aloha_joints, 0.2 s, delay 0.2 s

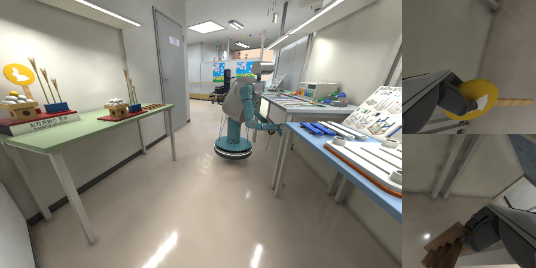R joints 39 8 -36 82 -18 -71 71, 598 -147 385, -1 5 -100, 87 -50 -3, 6, tips 15 33 124, 22 54 125, 5 55 125. L joints 1 27 -31 105 -40 -68 55, 372 312 346, -9 46 -88, -99 -16 2, 3, tips 14 -35 124, 19 -53 126, 4 -54 125. Torso joints 19. Base. Camera 634 -1606 1036, -54 76 -37, 82 57 -1
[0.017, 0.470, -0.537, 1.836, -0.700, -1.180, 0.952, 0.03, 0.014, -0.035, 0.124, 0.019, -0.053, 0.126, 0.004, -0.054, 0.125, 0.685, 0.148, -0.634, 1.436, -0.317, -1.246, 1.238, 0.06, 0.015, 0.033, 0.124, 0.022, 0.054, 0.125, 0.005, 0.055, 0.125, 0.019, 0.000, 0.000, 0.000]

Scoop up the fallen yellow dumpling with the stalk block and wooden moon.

[0.017, 0.470, -0.537, 1.835, -0.700, -1.179, 0.953, 0.00, 0.015, -0.059, 0.115, 0.019, -0.036, 0.119, 0.004, -0.047, 0.122, 0.808, 0.118, -0.593, 1.246, -0.276, -1.174, 1.220, 0.00, 0.021, 0.062, 0.111, 0.019, 0.030, 0.112, 0.005, 0.045, 0.120, 0.020, 0.000, 0.000, 0.000]
